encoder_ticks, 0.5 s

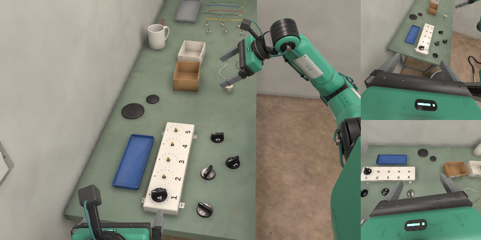R joints -17 64 59 134 -107 91 9, 426 -519 253, 76 -6 -65, 9 -98 18, 101. L joints 75 33 -43 106 -81 80 -12, 564 45 309, 11 -78 -62, -99 -15 2, 110. Torso joints 568. Camera 400 324 842, 14 -71 -69, -98 -17 -3
1855,2777,2721,3569,833,3088,2152,101,2896,2427,1561,3252,1130,2956,1916,110,568

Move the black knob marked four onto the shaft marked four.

1857,2662,2558,3533,900,2930,2066,75,2896,2426,1561,3251,1130,2956,1915,110,568
